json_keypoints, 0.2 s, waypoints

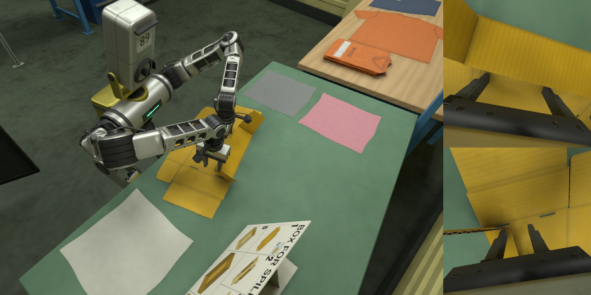R 403 -59 863, -4 -1 -100, -100 -7 4, 44. L 377 102 835, 1 0 -100, 13 -99 0, 110. Base. Camera 674 -552 1622, -28 59 -76, 89 45 2
{"right": {"points": [407.2, -57.9, 983.0, 434.8, -56.3, 861.9, 371.0, -61.0, 864.3]}, "left": {"points": [376.0, 101.8, 954.8, 384.9, 37.5, 834.8, 368.5, 166.0, 834.8]}, "base": [0.0, 0.0, 0.000]}

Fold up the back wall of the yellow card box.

{"right": {"points": [425.1, -54.1, 993.9, 449.1, -53.2, 872.1, 385.6, -58.0, 876.3]}, "left": {"points": [377.6, 104.5, 942.1, 386.4, 39.1, 822.6, 369.7, 168.0, 821.6]}, "base": [-0.1, 0.0, 0.000]}
